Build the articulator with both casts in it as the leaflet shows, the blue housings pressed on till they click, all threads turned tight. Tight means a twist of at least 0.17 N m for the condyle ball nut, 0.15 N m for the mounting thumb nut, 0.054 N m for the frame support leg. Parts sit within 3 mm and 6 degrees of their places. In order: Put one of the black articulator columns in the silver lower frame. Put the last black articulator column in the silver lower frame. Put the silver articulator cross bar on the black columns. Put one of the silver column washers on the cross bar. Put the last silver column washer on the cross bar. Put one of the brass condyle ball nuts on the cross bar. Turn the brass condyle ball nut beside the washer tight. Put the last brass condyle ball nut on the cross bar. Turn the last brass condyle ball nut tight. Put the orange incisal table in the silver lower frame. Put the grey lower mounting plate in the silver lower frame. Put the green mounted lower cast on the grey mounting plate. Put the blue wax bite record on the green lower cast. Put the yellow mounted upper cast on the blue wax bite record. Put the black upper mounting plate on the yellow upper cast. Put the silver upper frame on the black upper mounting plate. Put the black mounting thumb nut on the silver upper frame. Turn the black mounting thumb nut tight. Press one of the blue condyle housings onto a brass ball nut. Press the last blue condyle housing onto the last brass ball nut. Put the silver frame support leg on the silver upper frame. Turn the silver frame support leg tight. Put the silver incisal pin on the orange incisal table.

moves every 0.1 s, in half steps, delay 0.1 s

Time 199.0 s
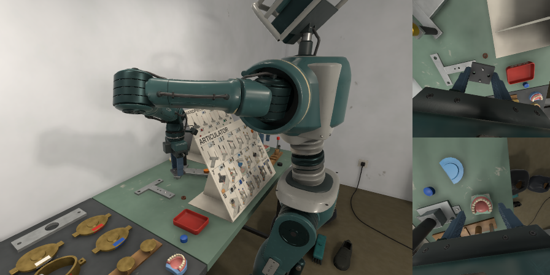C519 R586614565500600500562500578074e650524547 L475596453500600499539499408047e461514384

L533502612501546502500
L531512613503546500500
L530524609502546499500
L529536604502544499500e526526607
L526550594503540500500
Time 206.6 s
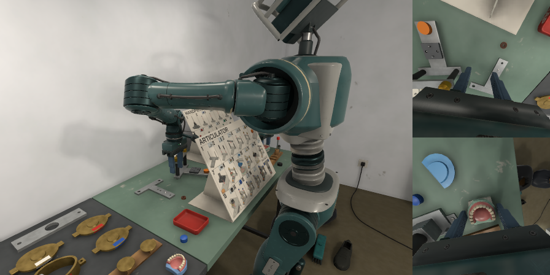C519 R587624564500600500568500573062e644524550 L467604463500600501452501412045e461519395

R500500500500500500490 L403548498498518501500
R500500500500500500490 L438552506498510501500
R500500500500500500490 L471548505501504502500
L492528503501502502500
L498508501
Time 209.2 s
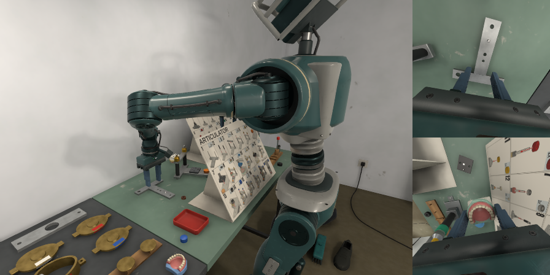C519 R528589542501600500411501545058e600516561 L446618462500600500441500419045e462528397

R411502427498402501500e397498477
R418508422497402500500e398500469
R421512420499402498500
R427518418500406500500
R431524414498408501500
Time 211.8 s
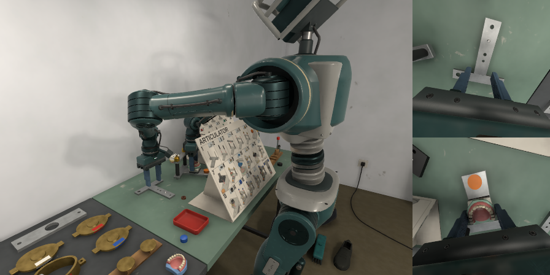C519 R486618496500600500479499402058e545535532 L446617462500600500441500419045e462528397

hold
R501502502
R501500502502500499511
hold
hold
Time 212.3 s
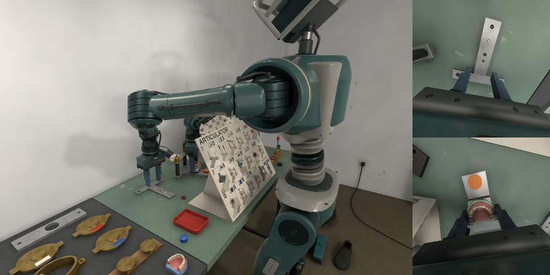C519 R486618496500600500479500402058e545535532 L446618462500600500441500419045e462528397

hold
hold
hold
hold
hold
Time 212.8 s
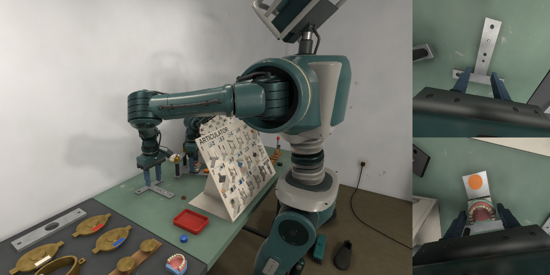C519 R486618496500600500479500402069e545535532 L446617462500600500441500419045e462528397

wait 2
R500480500
R500460500500500500497
R502444503500502500500
R509436508500506500500
R528432529500520500500e527454537
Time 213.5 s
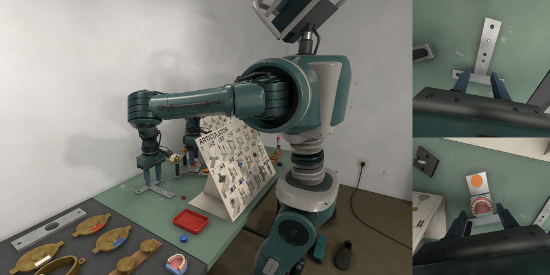C519 R487609496500600500478500402066e546531534 L446618462500600500441500419045e462528397

R550434550500534500500e548452554
R564448567500542500500e570460565
R573466575500548500500
R578482579500552500500
R576492580500554500500
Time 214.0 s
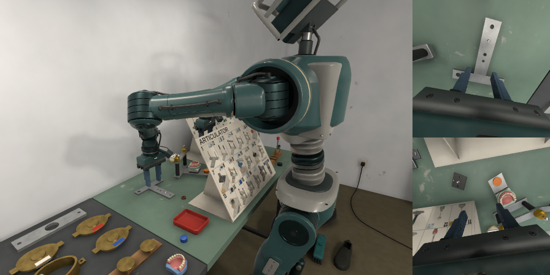C519 R503594512499600500444500417066e561520549 L446618462500600500441500419045e462528397

R579500580499554498500
R579506580500552497500
R578512581502554499500
R575514578500554500500e595502519
R577518577500552500500e597500512
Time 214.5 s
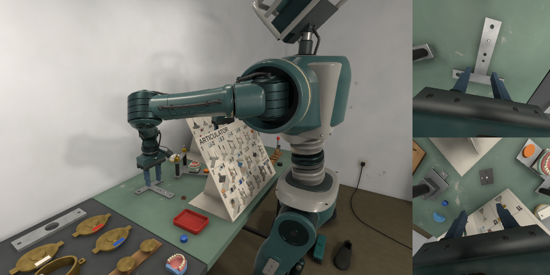C519 R527596536500600500408499461066e594519561 L446617462500600500441500419045e462528397

R577522577500550500500e588504504
R575528578499552498500
R574530577500550500500
R574538577502550499500
R570544572502548499500
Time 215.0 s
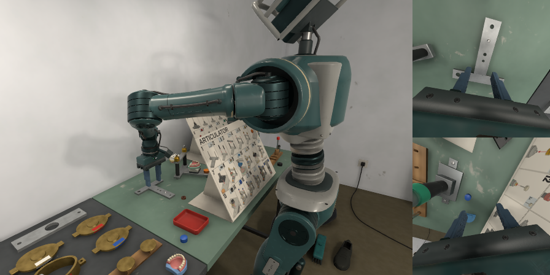C519 R548604558500600500400500509066e618522560 L446617462500600500441500419045e462528397

R564552564500544500500
R555558556500538500500
R533552535500522500500
R513538513502508499500
R502522503502502499500
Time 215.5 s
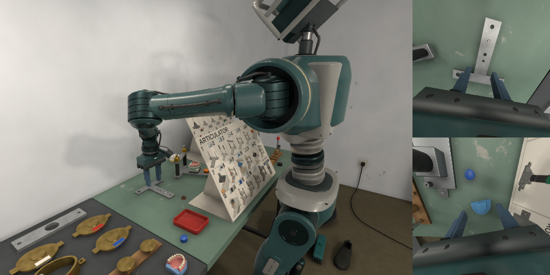C519 R561618570500600500407500537066e624525559 L446617462500600500441500419045e462528397

R498510501
R500504500
hold
hold
R503524500500504500500
R504544502
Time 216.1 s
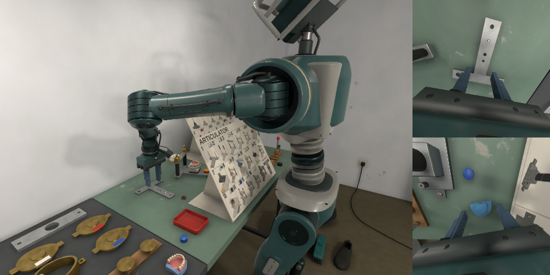C519 R560619570500600500407500537066e623526559 L446618462500600500441500419045e462528397

R501538502500502500500e483504504
R498522501
R498508501
hold
R500506500500500500500
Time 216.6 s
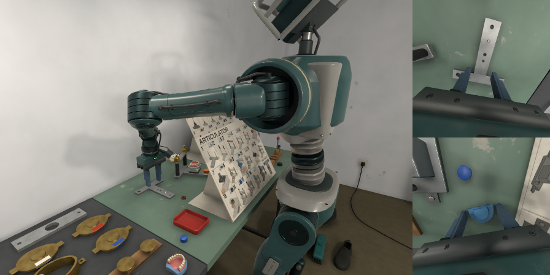C519 R561626570500600500408500539066e620527560 L446617462500600500441500420045e462528397

hold
R500506500499500498460
R500504500499500498460
R503504498499500498460
R504504499499500498460
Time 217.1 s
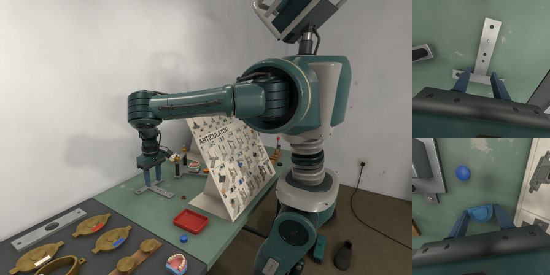C519 R560626570499600500408499539053e620527560 L446618462500600500441500419045e462528397

R504504499499500498490
R503504500502500499490
R503504500502500499490
hold
R503504500499500498500
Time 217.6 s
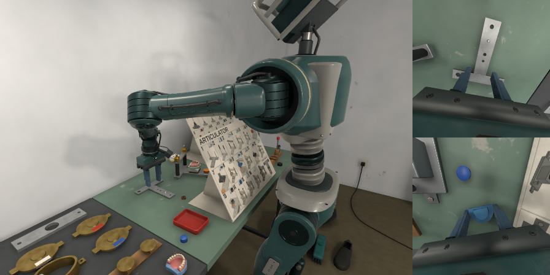C519 R561626570499600501408499539052e620527559 L446618462500600500441500419045e462528397

hold
hold
R498482494500504500500
R488458484499508498500
R463442463502520499500
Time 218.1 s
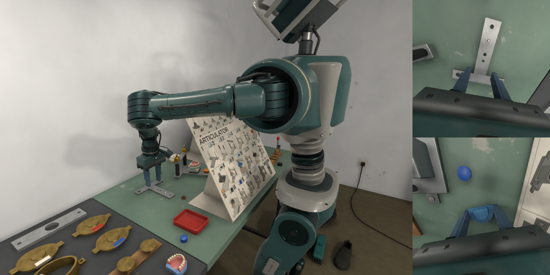C519 R561625570499600500408499540052e621527559 L446618462500600500441500419045e462528397

R441438439502532499500
R429444426500538500500
R423454423500542500500
R419460421500544500500e421492507
R420464418500544500500e413488503
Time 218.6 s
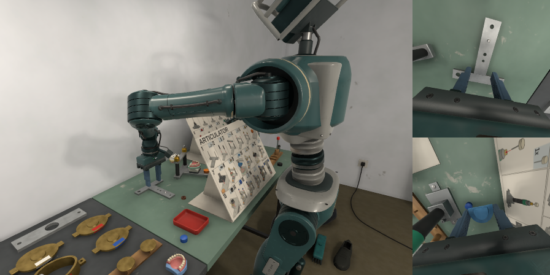C519 R544610554500600500424500565052e612524561 L446617462500600500441500419045e462528397

R418470417501544502500
R418474417501544502500
R417476415501546502500
R417480415500546500500
R418484417498546501500
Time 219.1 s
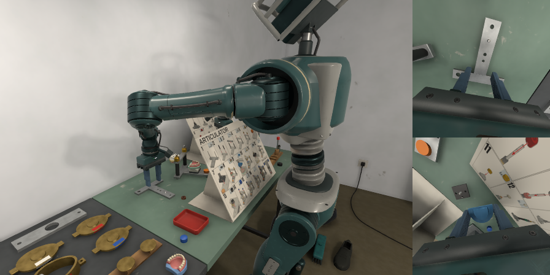C519 R521601530500600501458500591052e586523559 L446617462500600500441500419045e462528397

R417486415500546503500e401502456
R416492414501546502500e401502446
R417498415501546502500e405506438
R418510417500544503500
R427522425500540503500
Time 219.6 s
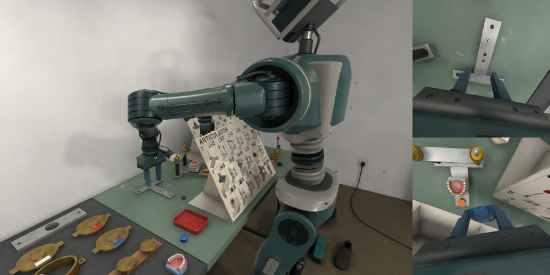C519 R497599507501600500501500600052e558525546 L446618462500600500441500420045e462528397

R454530452500526500500
R478534479500512500500
R492526496
R499512498
R500504500
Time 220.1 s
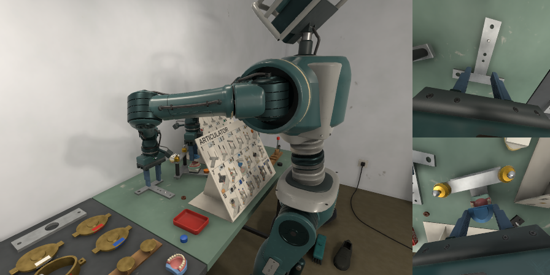C519 R486606496501600500522500598052e546530535 L446617462500600500441500419045e462528397

hold
hold
hold
R498512501
R498522501
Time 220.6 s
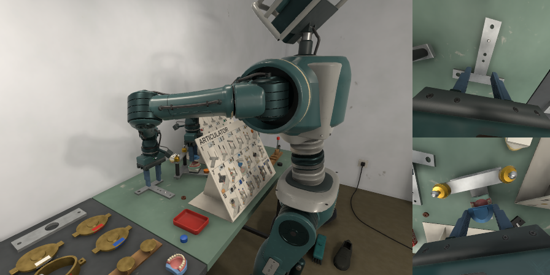C519 R486607496500600500522500598052e546531535 L446618462500600500441500419045e462528397

R500522500
R500516500
R500516500
R500516500
R500510500
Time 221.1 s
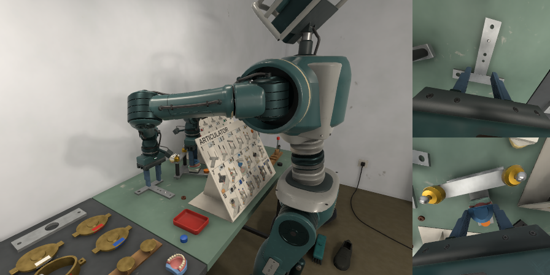C519 R486612496500600500522500598052e546534534 L446618462500600500441500419045e462528397

hold
hold
R500502500
R500500500500500500511
hold
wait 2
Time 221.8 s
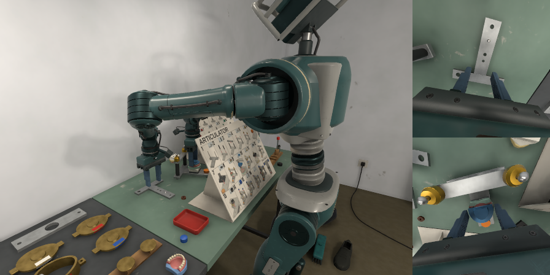C519 R486612496500600500522500598063e546534534 L446618462500600500441500419045e462528397

hold
hold
R500480500
R500456500500500500522
R500444500
R497438500500496500500
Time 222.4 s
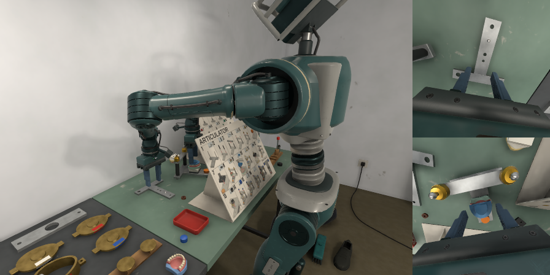C519 R486606496500600500522500598069e546532534 L446617462500600500441500419045e462528397

R483422498500480497500
R463408496499458496500
R445416495501430494500
R433432500501408492500
R432450508503396490500
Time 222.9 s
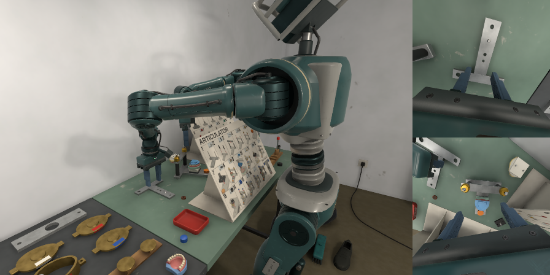C519 R474583496504600501471500596085e539520527 L446617462500600500441500419045e462528397

R440468517504394492500
R446480528503392495500
R453492537505390496500
R462504546508388497500
R467512552509388498500
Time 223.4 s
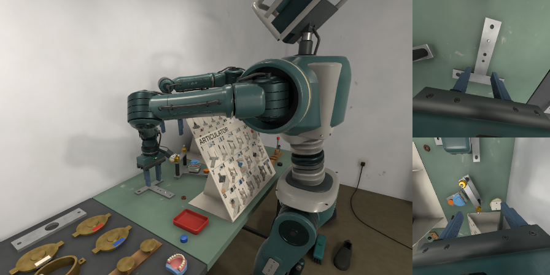C519 R461578503504599510406500533085e532518514 L446618462500600500441500419045e462528397

R476524560508390501500
R484536569507390502500
R492556573505394503500
R500578571505402503500
R507594553505430503500
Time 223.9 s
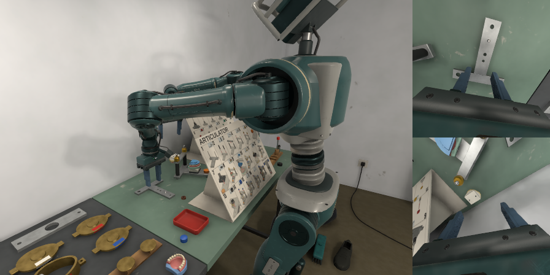C519 R457591523487598513429500429085e538525524 L446617462500600500441500419045e462528397

R506604531502462503500
R503586513500484500500
R500558503500494500500
R499532498
R500516500
